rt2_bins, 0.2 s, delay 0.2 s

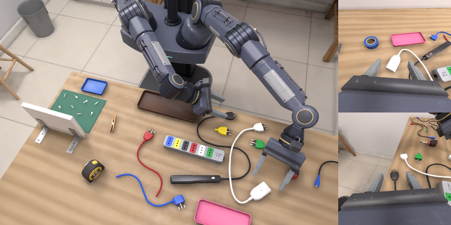R 458 395 71, -28 77 -57, 93 37 5, 64. L 664 604 72, 75 -15 -65, -20 -98 0, 75. Camera 991 441 891, -46 -23 -86, -38 93 -5

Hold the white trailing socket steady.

0 128 128 128 128 128 128 107 130 127 123 128 128 128 80
